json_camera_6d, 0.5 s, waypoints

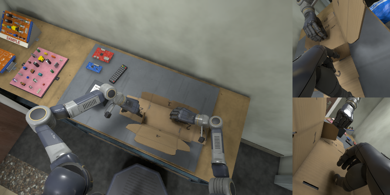R 163 124 1087, -47 15 87, -80 -49 -35, 20, tips 15 30 123, 21 65 125, 4 65 125, -12 65 122, -28 67 109. L -78 92 1063, -1 38 93, -96 -25 10, 71, tips 15 12 123, 16 -104 124, 7 -44 74, -10 -40 66, -21 -39 60. Base. Camera 1949, 0 -38 -93
{"right": {"position": [0.163, 0.124, 1.087], "rotation": [-0.374, 0.857, -0.355, -0.798, -0.492, -0.348], "gripper": 0.020, "thumb": [0.015, 0.030, 0.123], "index": [0.021, 0.065, 0.125], "middle": [0.004, 0.065, 0.125], "ring": [-0.012, 0.065, 0.122], "little": [-0.028, 0.067, 0.109]}, "left": {"position": [-0.078, 0.092, 1.063], "rotation": [-0.267, 0.891, -0.368, -0.964, -0.250, 0.095], "gripper": 0.071, "thumb": [0.015, 0.012, 0.123], "index": [0.016, -0.104, 0.124], "middle": [0.007, -0.044, 0.074], "ring": [-0.010, -0.040, 0.066], "little": [-0.021, -0.039, 0.060]}, "base": [0.000, 0.000, 0.000]}

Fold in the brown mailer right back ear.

{"right": {"position": [0.165, 0.130, 1.098], "rotation": [-0.375, 0.856, -0.357, -0.801, -0.493, -0.340], "gripper": 0.048, "thumb": [0.012, 0.003, 0.126], "index": [0.021, 0.065, 0.125], "middle": [0.004, 0.065, 0.126], "ring": [-0.012, 0.066, 0.122], "little": [-0.028, 0.067, 0.109]}, "left": {"position": [-0.031, 0.139, 1.065], "rotation": [-0.266, 0.891, -0.367, -0.964, -0.248, 0.097], "gripper": 0.071, "thumb": [0.015, 0.013, 0.123], "index": [0.015, -0.106, 0.123], "middle": [0.007, -0.043, 0.075], "ring": [-0.010, -0.040, 0.066], "little": [-0.021, -0.039, 0.060]}, "base": [0.000, 0.000, 0.000]}
